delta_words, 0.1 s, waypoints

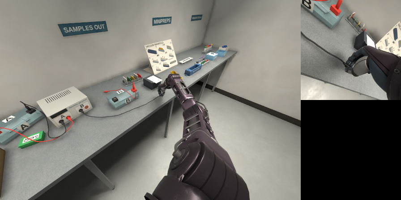R 83 495 643, 4 100 3, -54 0 84, 8, tips 12 29 105, 20 50 106, 5 49 105, -9 35 47, -18 35 43. Base. Head -50 40. Camera 542, 0 65 76, 100 0 0

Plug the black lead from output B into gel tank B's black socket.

R left 4 up 31 near 2 tipaway 0 close 8t502513495i499493498m500496498r501499500l500500500 B500500500 E498500
